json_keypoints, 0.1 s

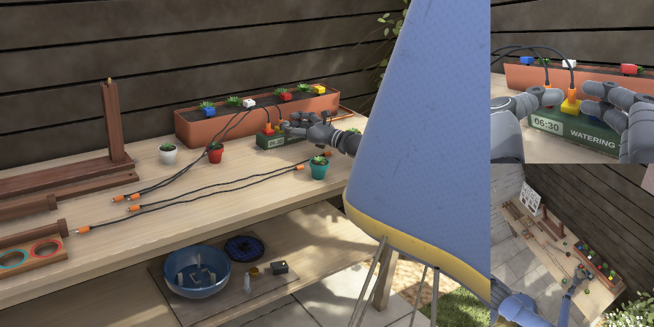R 764 -538 90, 100 4 3, 4 -100 -2, 23, tips 0 -23 158, 15 22 160, -15 23 160. Base. Camera -83 630 687, 59 -66 -47, -74 -67 2
{"arm": {"points": [644.3, -542.5, 86.3, 763.2, -516.1, 90.8, 765.0, -559.4, 89.9], "thumb": [0.0, -23.4, 158.3], "index": [15.2, 22.3, 160.2], "middle": [-15.2, 22.7, 160.1]}, "base": [0.0, 0.0, 0.000]}

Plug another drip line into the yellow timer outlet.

{"arm": {"points": [655.8, -541.9, 86.4, 775.0, -516.0, 89.8, 776.5, -559.2, 89.4], "thumb": [0.0, -24.1, 158.1], "index": [15.2, 22.9, 160.0]}}
